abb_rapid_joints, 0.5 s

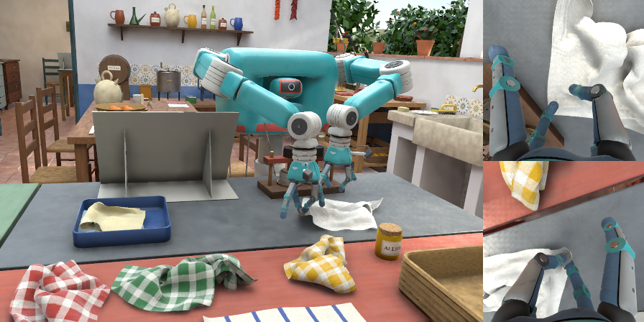R joints 86 28 -96 53 -80 64 18, 609 -161 62, 12 2 -99, -91 -39 -11, 0, tips 0 -3 121, 75 0 122, 0 6 125, -75 0 122. L joints 90 22 -96 80 -86 68 95, 456 25 59, 0 1 -100, 94 34 0, 28, tips 0 20 123, 93 0 112, 0 -21 123, -92 0 112. Torso joints 475. Base. Camera 1489 -644 452, -91 32 -26, 32 95 4
T_ROB_R: MoveAbsJ [85.5,28.0,-96.3,52.7,-80.1,63.9,17.6], vmax, fine, tool0;
T_ROB_R: g_MoveTo 0.0;
T_ROB_R: Set_thumb [0.0,-2.5,120.6];
T_ROB_R: Set_index [75.2,0.0,121.7];
T_ROB_R: Set_middle [0.0,6.4,125.1];
T_ROB_R: Set_ring [-75.4,0.0,121.6];
T_ROB_L: MoveAbsJ [89.8,21.6,-95.7,80.1,-85.7,68.1,94.9], vmax, fine, tool0;
T_ROB_L: g_MoveTo 27.6;
T_ROB_L: Set_thumb [0.0,20.4,123.0];
T_ROB_L: Set_index [92.7,0.0,111.6];
T_ROB_L: Set_middle [0.0,-20.6,123.2];
T_ROB_L: Set_ring [-92.0,0.0,112.2];
Set_torso [475.1];
Set_base [0.0,0.0,0.0];

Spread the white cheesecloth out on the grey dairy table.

T_ROB_R: MoveAbsJ [87.7,27.4,-96.3,52.1,-81.8,62.2,22.3], vmax, fine, tool0;
T_ROB_R: Set_thumb [0.0,21.7,99.7];
T_ROB_R: Set_index [75.9,0.0,121.7];
T_ROB_R: Set_middle [0.0,-35.3,80.6];
T_ROB_R: Set_ring [-75.3,0.0,121.6];
T_ROB_L: MoveAbsJ [90.2,16.1,-94.9,73.4,-85.0,69.1,91.4], vmax, fine, tool0;
T_ROB_L: Set_thumb [0.0,21.0,123.7];
T_ROB_L: Set_index [96.1,0.0,108.0];
T_ROB_L: Set_middle [0.0,-20.5,123.3];
T_ROB_L: Set_ring [-95.8,0.0,108.5];
